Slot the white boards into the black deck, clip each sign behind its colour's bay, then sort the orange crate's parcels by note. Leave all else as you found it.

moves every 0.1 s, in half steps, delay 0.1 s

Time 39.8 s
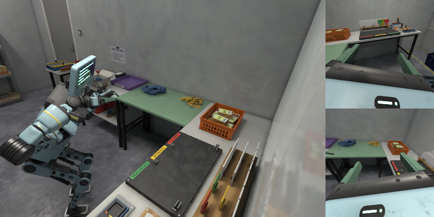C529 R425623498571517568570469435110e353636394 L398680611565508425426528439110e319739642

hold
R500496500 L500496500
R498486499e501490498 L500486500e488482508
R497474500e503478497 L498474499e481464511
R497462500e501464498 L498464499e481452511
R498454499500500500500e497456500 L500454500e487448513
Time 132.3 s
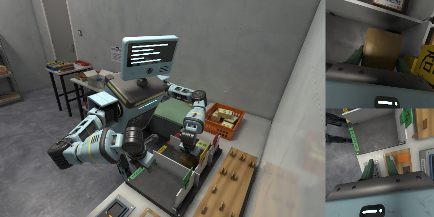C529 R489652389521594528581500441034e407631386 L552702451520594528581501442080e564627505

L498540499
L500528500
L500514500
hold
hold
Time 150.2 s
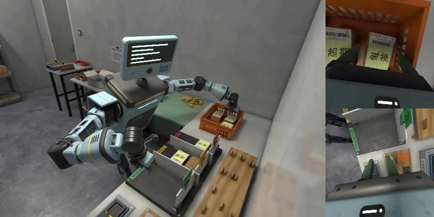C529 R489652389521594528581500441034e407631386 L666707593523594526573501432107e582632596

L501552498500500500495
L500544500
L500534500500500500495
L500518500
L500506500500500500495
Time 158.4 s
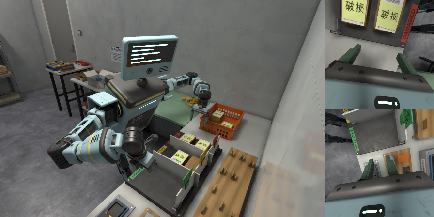C529 R489652389521594528581500441034e407630386 L579684535485597481419500559103e567629620

L585508595508500493500
L585508595511500493500
L587508596511498493500e474518520
L588508594508498493500e480518515
L588508594508500493500e487514510
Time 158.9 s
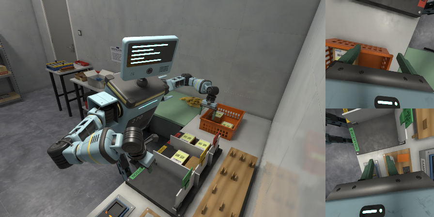C529 R489652389521594528581500441034e407630386 L602686561490599487419500559103e559634628

L587508593509500492500
L585508595509500492500
L587508596511500493500
L588506594511500493500
L588506594509500492500
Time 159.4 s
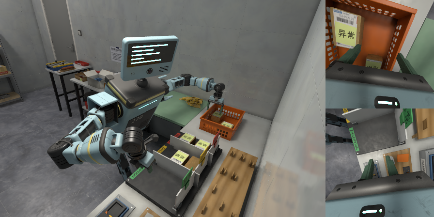C529 R489652389521594528581500441034e407630386 L624688587495600495419499559103e559634628

L587510593509500492500
L581514588509500492500
L567530570508500493500
L546554545
L527564524505500497500
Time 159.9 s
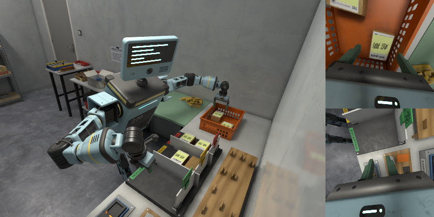C529 R489652389521594528581500441034e407630386 L641695607499600500419500559103e567631621

L511556509
L503536500501500498500
L501516498
hold
hold
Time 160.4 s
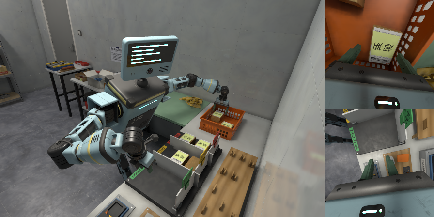C529 R489652389521594528581500441034e407630386 L643703609500600501419499559103e568631619

hold
L495498503
L489498507
L492502507
L497510503
L500520500
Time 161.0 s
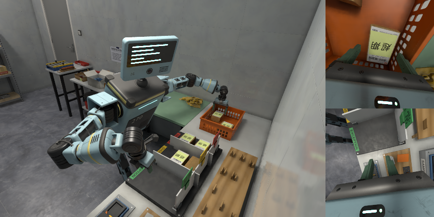C529 R489652389521594528581500441034e407630386 L641704610500600501419500559103e567632620

L500526500500498500495
L500530500
L500530500500500500495
L500526500500502500495
L500520500500500500500
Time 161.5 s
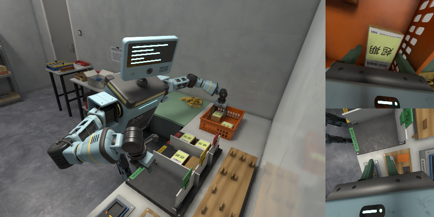C529 R489652389521594528581500441034e407630386 L641712610500600501419499559093e569633618

L500512500500500500495
hold
L500500500500500500495
hold
L500500500500500500495
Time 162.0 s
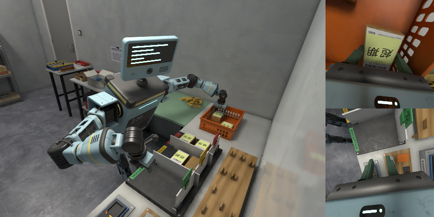C529 R489652389521594528581500441034e407630386 L641713610500600501419499558083e569633618

hold
L500500500500500500495
L500498500
L500486500500500500504
L500468500
L500442500
L500416500
L500400500
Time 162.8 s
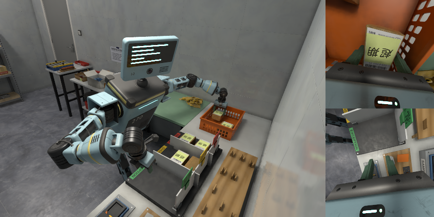C529 R489652389521594528581500441034e407630386 L641701610500600501419500558082e567632621

L498398499
L493402492
L486410486
L468428469
L451446450
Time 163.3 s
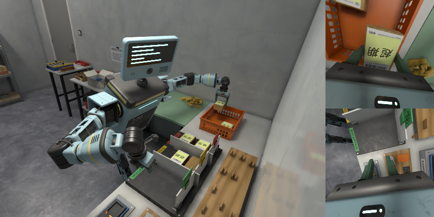C529 R489652389521594528581500441034e407630386 L639678607500600501419500558082e564630624

L434464432
L422476419
Re502500501 L414484412e481516518
L414486410
L414486410
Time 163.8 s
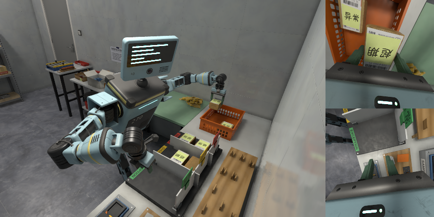C529 R489652389521594528581500441034e407631386 L620670587501600501419500558082e558633629

L412488411
L414488410
L414490410
L414494410
L412498408
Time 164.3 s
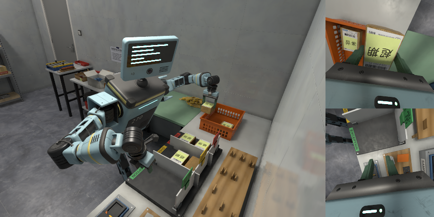C529 R489652389521594528581500441034e407631386 L597667563501600501419500558082e561631627

L414498410
L412500408e545468451
Re497494500 L412500408e548458441
Re501504498 L410502407e553450427
L411504410e552450413
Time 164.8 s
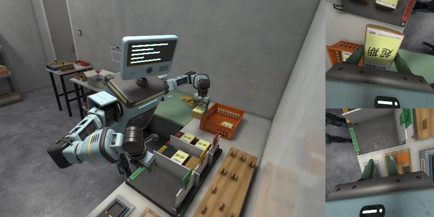C529 R489652389521594528581500441034e407630386 L575666539501600501419500558082e573621612

L411502410e550450399
L411504410e545446384
L411508410e537450371
L414510410e528458363
L412514408e516460353
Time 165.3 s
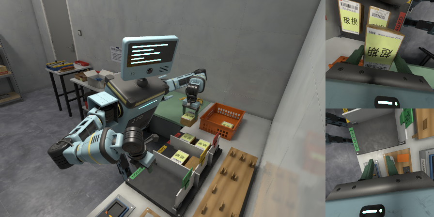C529 R489652389521594528581500441034e407631386 L552667515501600501419501558082e584608581

L412514408e503464350
L411516410e490474350
L411516410e479484354
L412516408e466492357
L415516414e456496370
